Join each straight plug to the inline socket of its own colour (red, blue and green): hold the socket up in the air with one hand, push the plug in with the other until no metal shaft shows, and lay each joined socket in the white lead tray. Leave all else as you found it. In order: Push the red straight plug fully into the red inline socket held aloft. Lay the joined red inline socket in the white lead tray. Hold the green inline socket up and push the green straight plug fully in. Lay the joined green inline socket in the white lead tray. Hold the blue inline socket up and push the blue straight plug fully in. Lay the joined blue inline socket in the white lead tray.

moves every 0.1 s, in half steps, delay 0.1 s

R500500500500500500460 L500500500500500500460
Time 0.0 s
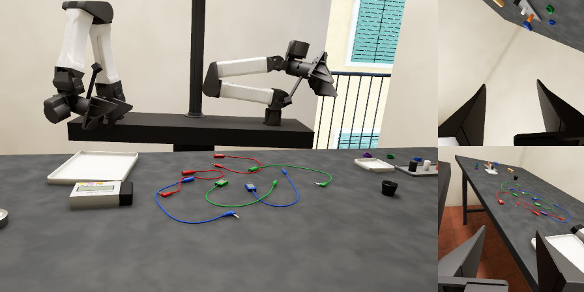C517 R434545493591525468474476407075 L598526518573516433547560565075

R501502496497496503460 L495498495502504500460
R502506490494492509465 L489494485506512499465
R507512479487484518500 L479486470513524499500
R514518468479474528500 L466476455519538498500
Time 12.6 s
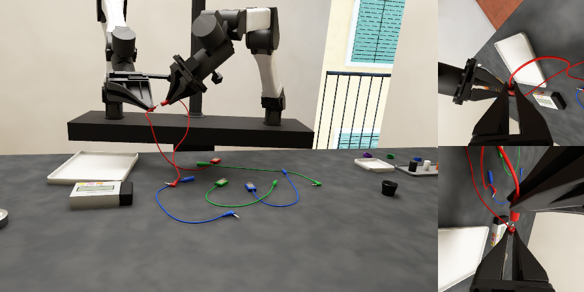C517 R462533443530551419524414455008 L469532454426567495564568464010

R503492505496516507500
R503490505494520509500
R499488504494520509500
R500488502495512505500
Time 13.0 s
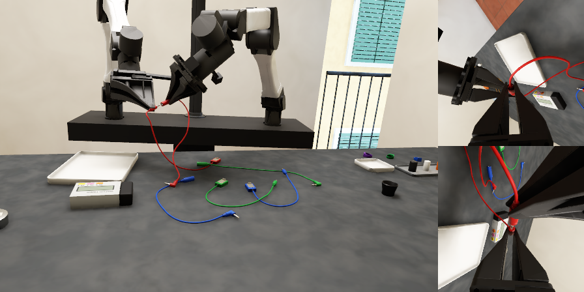C517 R463533443521550416524414455008 L469532454426567495564568464010

hold
R500490502498502500500
hold
hold
R503496503500498498500 L499502498500498500500
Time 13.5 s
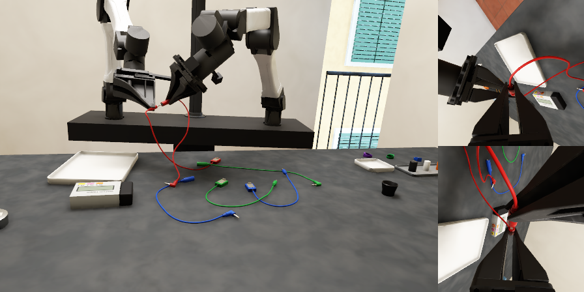C517 R462532444515549414525414455008 L469532454426567495564568464010

R505500503500496498500 L501502494500496498500
R507500506500494498500
R507500506 L500502498500498498500
hold
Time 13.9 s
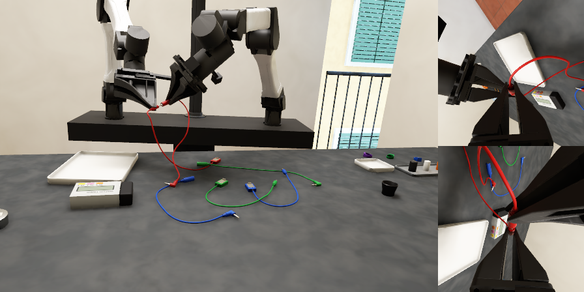C517 R463532444518550415525414455008 L469532453427568494565567465010

R501500502500498500500
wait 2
R513496507500496498500 L498500491496498499500
R521494513501492496500 L496500484494498501500
R533490518501488494500 L494500476489496502500
R545488527502484492500 L489500469485496503500
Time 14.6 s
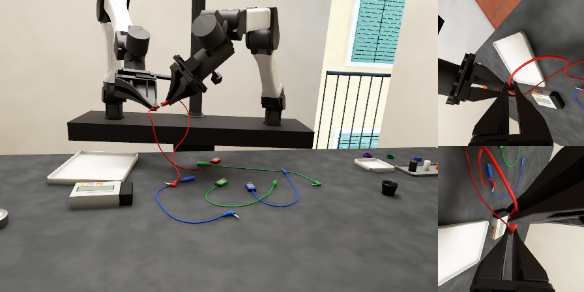C517 R464532444519550415525414455008 L469532453427568494565567465010

R559484537502478490500 L488498456479494503500
R573480549503472486500 L482496448474494506500
R588474561504464484500 L481496434468492506500
R600470570505456481500 L473492425461492509500
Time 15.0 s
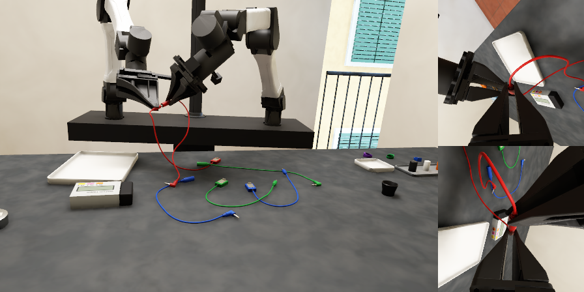C517 R466532445519550415525414455008 L469533453427568493566567465010

R614462579504448476500 L473486409454490511500
R628456591505440472500 L468482395448490512500
R642452603505434470500 L463478384441490512500
R655446616506426466500 L462476369435488515500
R668442632507418463500 L458472360428486515500
R679438643508410461500 L455468349422486516500
R681436645 L456468345422484518500
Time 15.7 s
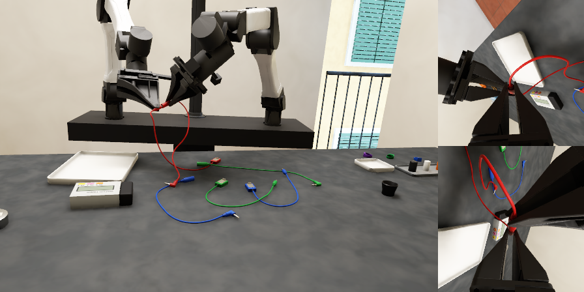C517 R467532446521550416525414455008 L469533452427568492566567466010

hold
hold
R675440642510410459500
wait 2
R655446622509422465500 L462472367433488514500
R635454603508434469500 L468478385441490512500
R613462585506446475500 L471482407452492511500
R591468567505458479500 L477486426461494509500
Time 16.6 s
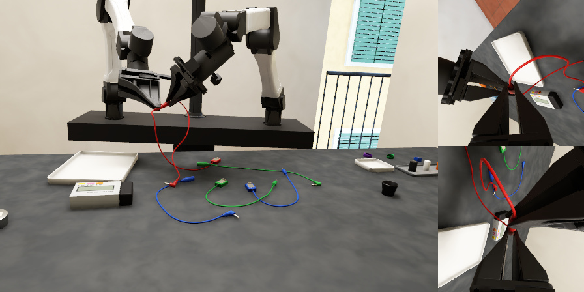C517 R467532446520550416525414455008 L469533452427568492566567466010

R566474549502470484500 L482488446469496507500
R543480533500480490500 L488492466481498503500
R519486517499492494500 L496492483489500502500
R493490502499502498500 L502490500498500501500
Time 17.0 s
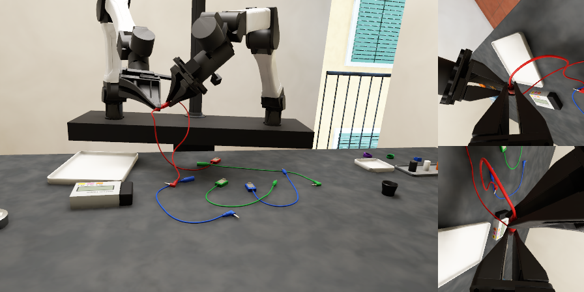C517 R466532446518550415526415455008 L469533453427568493566567466010

R475494492498510501500 L503490515506502499500
R464496487497516505500 L504490526511502498500
R466496488497516505500 L505488528
R468496488497514505500 L507490522
R483494496498508501500 L503490513504502501500
R498490501499500498500 L497490503500500502500
R499490504 L495490503
R499490504 L500490500498500501500
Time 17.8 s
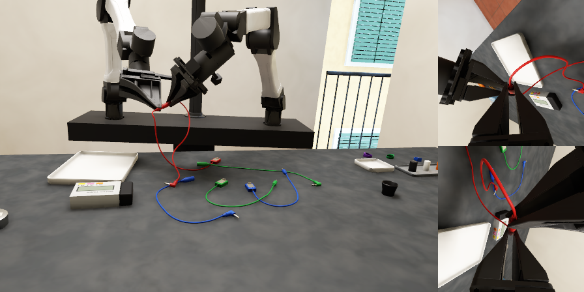C517 R465533446517550415525415454008 L469534453428569494566567466010

hold
L498492501
L500500500500500500500
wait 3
L500500500500500500513
hold
hold
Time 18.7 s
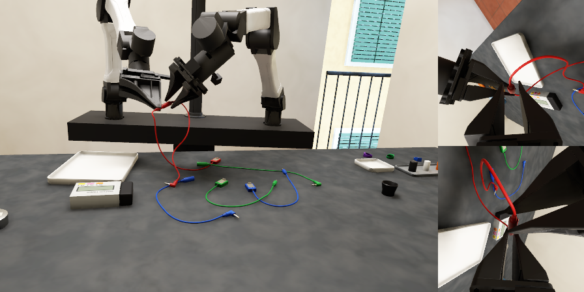C517 R466533446517550415525415454008 L469533453428569494566567467023

hold
L500498500
L502494500
L505488503498500501500
L513480505
R498492501 L527472509
R497496497499498504500 L543462509498500500500
R494502492501496513500 L560458508497496497500
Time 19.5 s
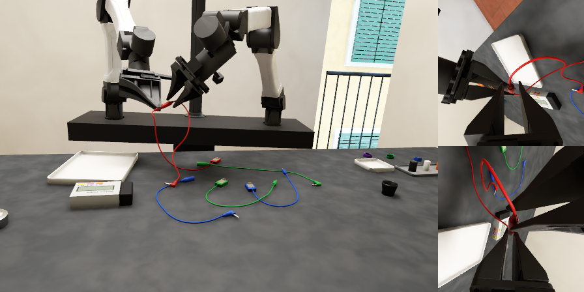C517 R466533446517550415525415454008 L472532454428569493567567466023

R490512481504490528500 L580460509490492491500
R487522468504484542500 L598468512485488484500
R479534460507478555500 L615482518481484477500
R471542460511474563500 L628496523478480472500
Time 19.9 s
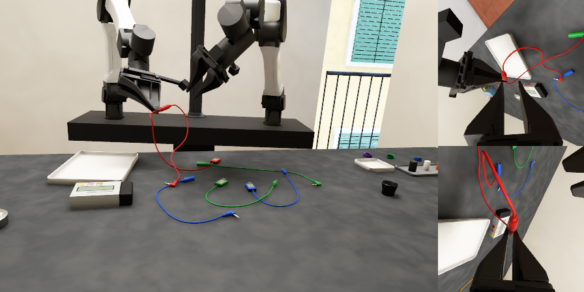C517 R464535444514554417542421455008 L486526455432572486572561466023

R462544460515472565500 L635506531479478468500
R458542461517470566500 L634512535479476466500
R453540464519468564500 L631518544481478467500
R447540464522464563500 L629524552484478465500
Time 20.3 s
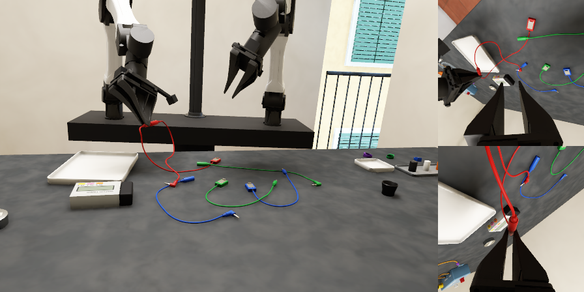C517 R458543436504565424579451462008 L511527460452581467587540471023

R442542469521466557500 L624530557486478466500
R437546470521470550500 L619534562486480466500
R434554476517476539500 L608534565489482469500
R431560481512484526500 L589532559492484473500
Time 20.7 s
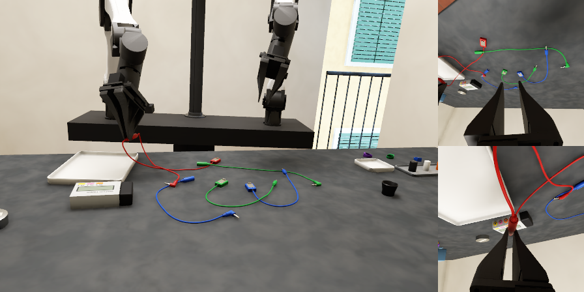C517 R448551431494574433597490480008 L535533471478586453597516482023

R433564488507490514500 L565526547495486480500
R437568495504496507500 L545520534495490486500
R448564502 L526512519498496491500
R460556505503500503500 L514506510499498496500
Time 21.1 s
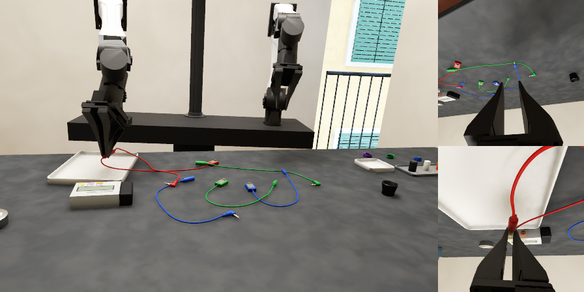C517 R436561427490576436599502488008 L548538481494586449600501491023

R472542504
R483532504
hold
hold
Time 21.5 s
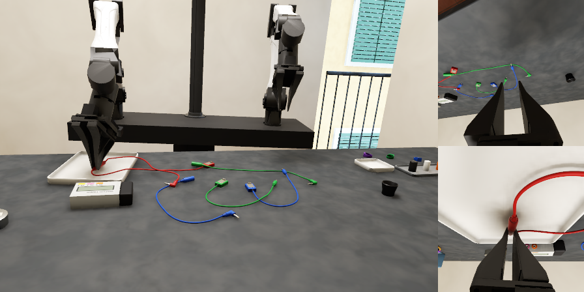C517 R431568427490576436599503488008 L549539482496586449600500491023

R493514504
hold
hold
hold
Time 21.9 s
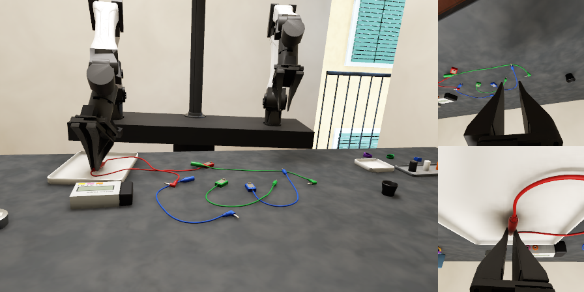C517 R430568427490576436599503488008 L549539482496586449600500491023

hold
hold
hold
hold
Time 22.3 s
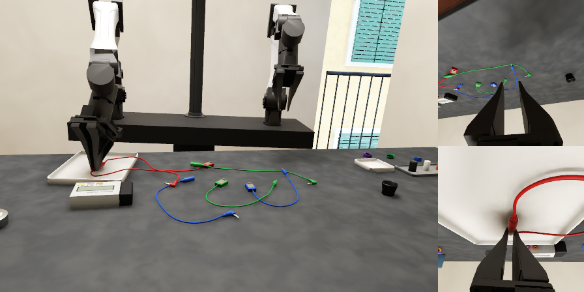C517 R430568427490576436599503488008 L549539482496586449600500491023

hold
hold
hold
hold
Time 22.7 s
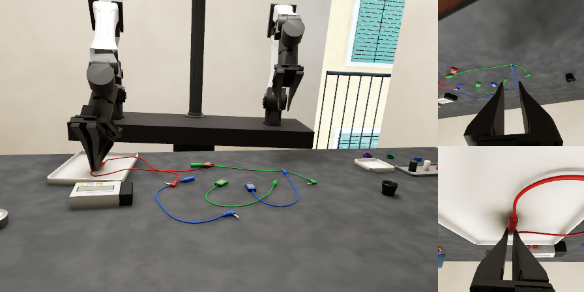C517 R430568427490576436599503488008 L549539482496586449600500491023

hold
hold
hold
hold
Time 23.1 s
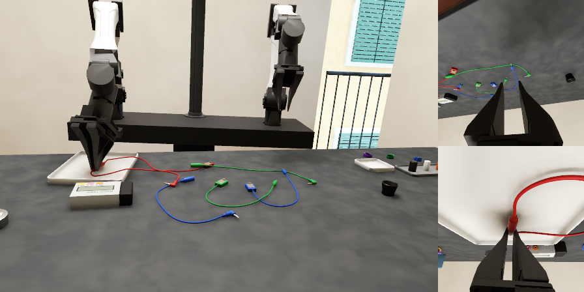C517 R430568427490576436599503488008 L549539482496586449600500491023

hold
hold
hold
hold
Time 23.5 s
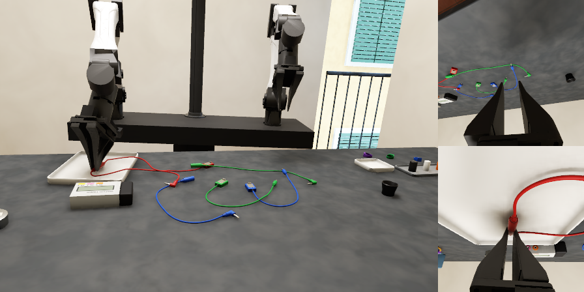C517 R430568427490576436599503488008 L549539482496586449600500491023

hold
hold
hold
R495512503502500500510
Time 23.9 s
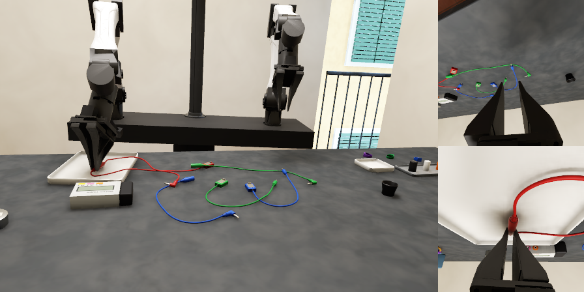C517 R430568427490576436599503488008 L549539482496586449600500491023

R495512503502500500508
hold
hold
R495510503 L504500499499500498503
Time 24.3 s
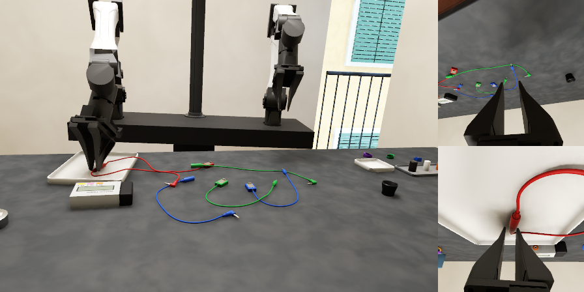C517 R430568427490576436599503487016 L549539482496586449600500491023

R497502503 L501500486498502500500
R497488505 L497498468498504500500
R498464508 L490496438498508500500
R503436505500498500504 L485494408494512501500
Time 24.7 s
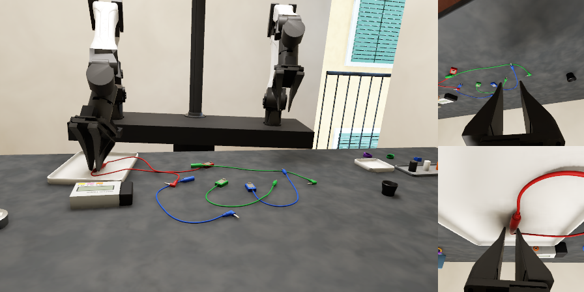C517 R430568428489577437599503487016 L549539480495586449599500490026

R511412498498492501500 L477498383491516502500
R522410495500484502500 L472506372491520502500
R538426495505470505500 L469518367491520502500
R555448495508456508500 L464532370491522502500
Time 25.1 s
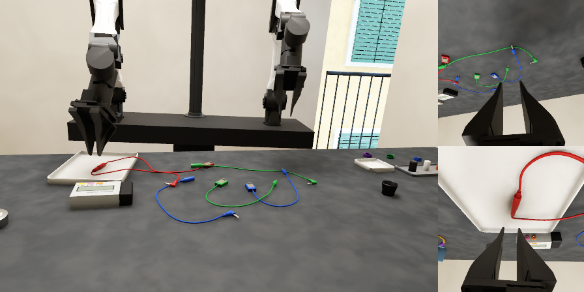C517 R431558430491579439600506492020 L546539460490584447598499481026

R569468494512444509500 L463544376493522502500
R580486495518436513500 L463554382493520502500
R583502498519432513500 L468562404493516502500
R583506504518430513500 L472570427496514501500
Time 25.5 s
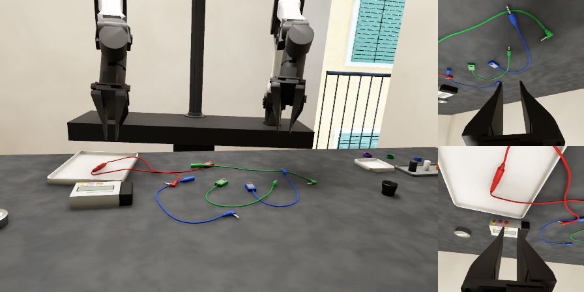C517 R443549428506583444596511527020 L540546436482581444595499468026

R583506508516430512500 L479568450498510501500
R584502510514430510500 L486558466
R585502515511430507500 L490542481
R584504520511430505500 L491530487
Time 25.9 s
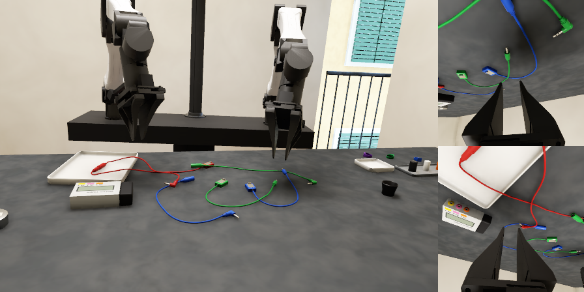C517 R459549429523588459572513568020 L537559426478580444593499463026

R582506526510430502500 L491520494
R583508531508428500500
R582510536507428498500
R581512540507432498500
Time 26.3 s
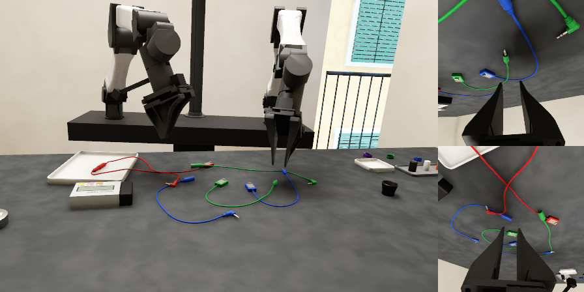C517 R475548434537590478531510594020 L537561424478579443593499463026

R572520540505438495500
R563530538503448495500
R548538532503462495500
R534542523503476497500
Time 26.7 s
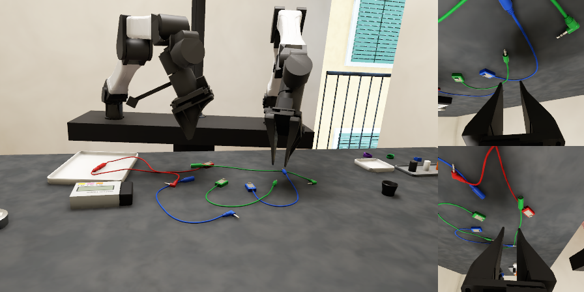C517 R489551441545589497491508599020 L537561424478579443593499463026

R519540515502486499500
R508538510
hold
R503514505
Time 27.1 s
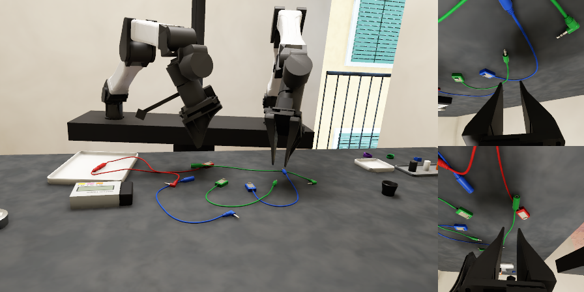C517 R493557443546589502480508598020 L537561424478579443593499463026

hold
hold
R507512506
R509522506502498499500 L493516504
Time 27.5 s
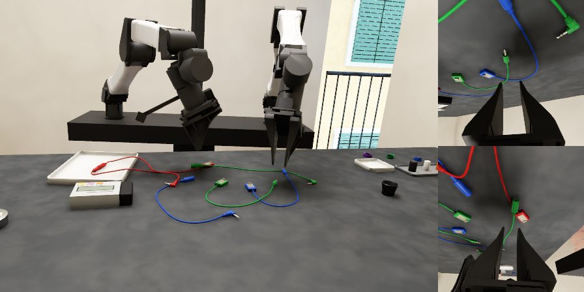C517 R493558443546589502480508598020 L537561424478579443593499463026

R512536509504496499500 L491526502
R515546508 L489538502502504500500
R514554510504496499500 L489552502
R510560511 L489560503504504499500
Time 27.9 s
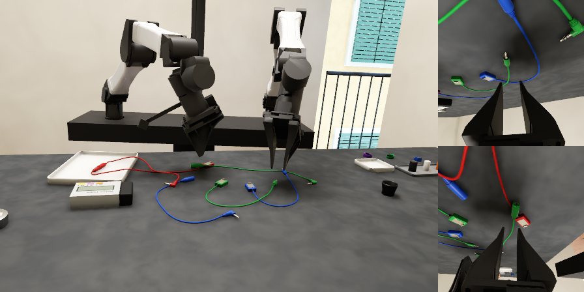C517 R495563444547588503479508598020 L536564423478579443593499462026

R502556509 L493558502
R499548506 L497550503
R499538506503500503500 L499540504502500500500
R501530506 L497530503
